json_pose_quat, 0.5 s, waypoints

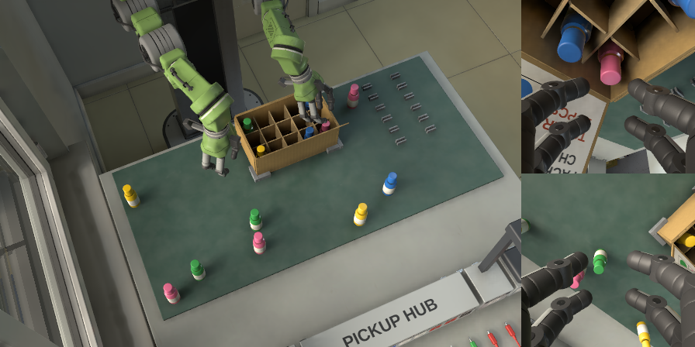R 583 -134 307, 0 0 -100, -69 73 0, 31, tips 19 -23 146, 18 23 147, -18 23 147, -18 -23 147. L 477 199 169, 32 27 -91, -65 76 0, 30, tips 18 23 146, 18 -23 146, -18 -23 147, -18 23 147. Base. Camera 1333 -285 1647, -45 15 -88, 39 92 -4
{"right": {"position": [0.583, -0.134, 0.307], "rotation": [0.000, 0.370, -0.929, 0.002], "gripper": 0.031, "thumb": [0.019, -0.023, 0.146], "index": [0.018, 0.023, 0.147], "middle": [-0.018, 0.023, 0.147], "ring": [-0.018, -0.023, 0.147]}, "left": {"position": [0.477, 0.199, 0.169], "rotation": [0.202, -0.336, 0.917, 0.076], "gripper": 0.030, "thumb": [0.018, 0.023, 0.146], "index": [0.018, -0.023, 0.146], "middle": [-0.018, -0.023, 0.147], "ring": [-0.018, 0.023, 0.147]}, "base": [0.000, 0.000, 0.000]}

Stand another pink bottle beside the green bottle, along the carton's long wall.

{"right": {"position": [0.583, -0.133, 0.307], "rotation": [0.001, 0.370, -0.929, 0.003], "index": [0.018, 0.023, 0.146], "middle": [-0.018, 0.022, 0.147], "ring": [-0.018, -0.022, 0.147]}, "left": {"position": [0.449, 0.327, 0.142], "rotation": [0.042, -0.275, 0.960, 0.015], "index": [0.018, -0.022, 0.146]}}
